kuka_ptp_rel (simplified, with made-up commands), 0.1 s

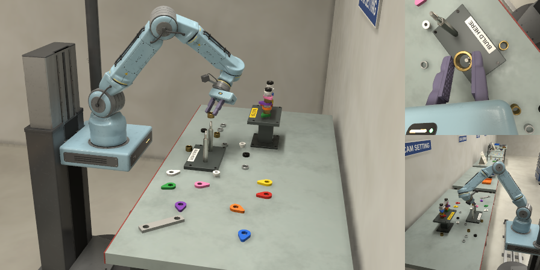R joints 12 33 33 104 -79 110 -58, 480 -23 176, -34 -62 -71, -88 48 0, 25. Torso joints 511. Base. Camera 790 -1773 783, -17 91 -37, 98 20 2

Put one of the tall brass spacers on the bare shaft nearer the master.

PTP_REL {A1 0.00, A2 0.13, A3 0.00, A4 0.10, A5 0.04, A6 -0.21, A7 0.27}
GRIP(15.8)
